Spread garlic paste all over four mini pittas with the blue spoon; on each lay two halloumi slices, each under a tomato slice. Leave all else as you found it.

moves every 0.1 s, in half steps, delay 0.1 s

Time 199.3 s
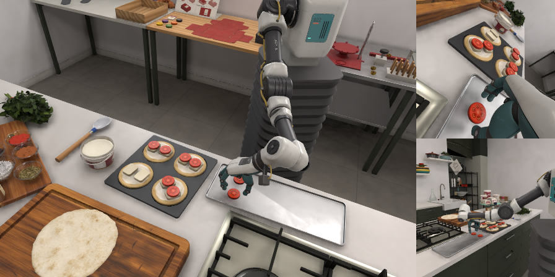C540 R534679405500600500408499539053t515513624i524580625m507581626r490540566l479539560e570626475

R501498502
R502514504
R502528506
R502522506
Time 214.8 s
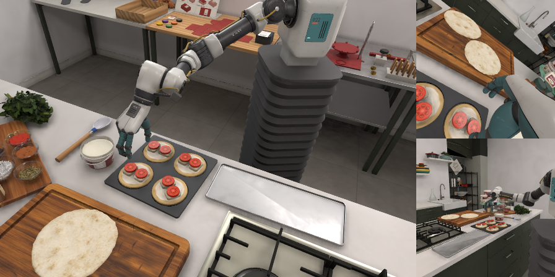C540 R456650419500600500447500415075t515501624i524592625m506591625r490540566l479539560e500615514

done
